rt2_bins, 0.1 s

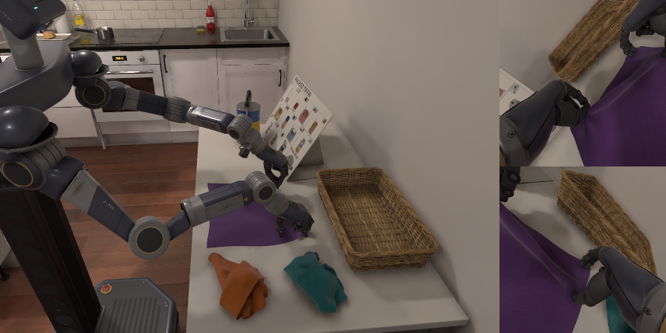R 694 -117 855, 1 0 -100, 97 23 1, 56, tips 15 11 124, 24 82 125, 7 82 125, -10 40 66, -21 39 60. L 672 89 892, 7 -2 -100, -97 23 -8, 0, tips 16 -50 120, 24 -55 125, 2 -50 122, -10 -43 56, -22 -42 51. Base. Camera 499 -874 1604, 7 83 -55, 100 -8 0

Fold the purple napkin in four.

0 128 128 127 128 128 128 106 128 128 128 128 128 128 128 128 128 128 128 128 128 128 128 128 128 128 128 128 128 255 128 128 128 128 128 128 128 128 128 128 128 128 128 128 128 128 128 128
